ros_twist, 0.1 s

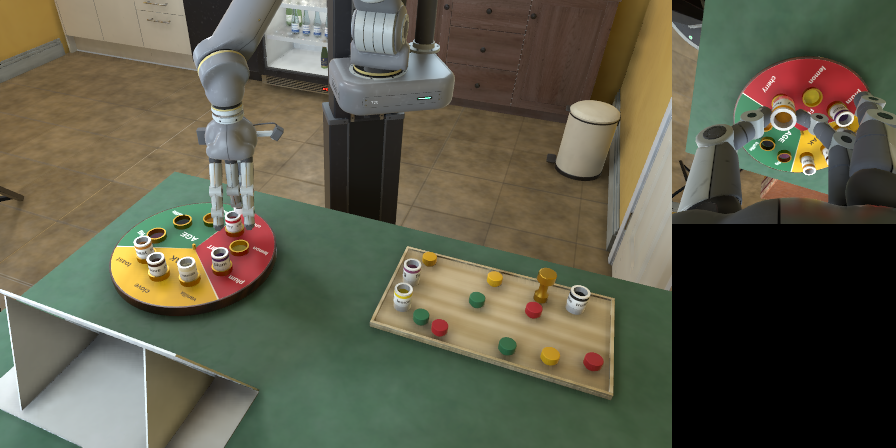R 380 -374 130, 0 0 -100, 99 -15 0, 27, tips 0 -27 175, 30 99 175, 0 24 178, -30 99 175. Base. Camera 1351 -338 769, -78 14 -60, 18 98 -1

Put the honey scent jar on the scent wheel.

twist: {linear: {x: -0.135, y: -0.179, z: -0.021}, angular: {x: 0.00, y: 0.00, z: 0.00}}
gripper: {position: 0.012}
thumb: {thumb_x: 0.000, thumb_y: 0.000, thumb_z: 0.000}
index: {index_x: 0.000, index_y: 0.000, index_z: 0.000}
middle: {middle_x: 0.000, middle_y: 0.000, middle_z: 0.000}
ring: {ring_x: 0.000, ring_y: 0.000, ring_z: 0.000}
cmd_vel: {linear: {x: 0.000, y: 0.000}, angular: {z: 0.00}}
